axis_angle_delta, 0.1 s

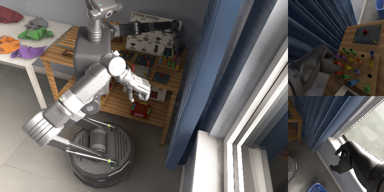R 207 -336 1128, 0 0 -100, 100 9 0, 23, tips 15 20 125, 15 73 125, 7 44 74, -10 40 66, -22 39 59. L 589 394 852, 0 0 -100, -39 92 0, 1, tips 15 -35 124, 16 -58 126, 7 -44 70, -9 -40 62, -21 -39 56. Base. Camera 105 -950 1757, 14 70 -70, 99 -12 8

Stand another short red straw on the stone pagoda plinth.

right position: 0.0 0.0 0.0; rotation: 0.64 -0.77 0.03 0.1; thumb: 0.0 0.0 0.0; index: 0.0 0.0 0.0; middle: 0.0 0.0 0.0; ring: 0.0 0.0 0.0; little: 0.0 0.0 0.0
left position: -1.8 -0.2 4.1; rotation: -0.93 -0.27 0.25 0.1; gripper: 0.0; thumb: 0.1 -0.7 -0.2; index: 0.1 0.7 -0.2; middle: 0.0 0.0 -0.3; ring: 0.0 0.0 -0.3; little: 0.0 0.0 -0.2
